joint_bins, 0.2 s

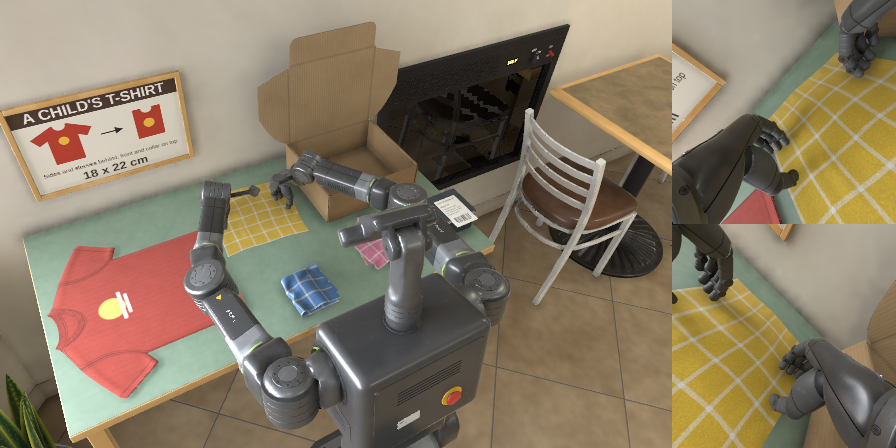R joints 93 10 -88 41 70 -53 27, 750 -90 20, 0 0 -100, 99 17 0, 39, tips 15 20 124, 21 74 125, 4 74 125, -13 74 122, -28 76 109. L joints 90 9 -75 36 63 -54 17, 760 100 20, 1 0 -100, -98 22 -1, 39, tips 15 -20 124, 21 -74 125, 4 -74 125, -13 -74 121, -28 -77 110. Torso joints 192. Base. Camera -365 417 1157, 60 -38 -71, -50 -87 4

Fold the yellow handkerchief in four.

128 128 128 129 127 128 129 105 128 128 128 128 128 128 128 128 128 128 128 128 128 128 128 127 128 128 129 128 128 128 104 128 128 128 128 128 128 128 128 128 128 128 128 128 128 128 128 128 128 128
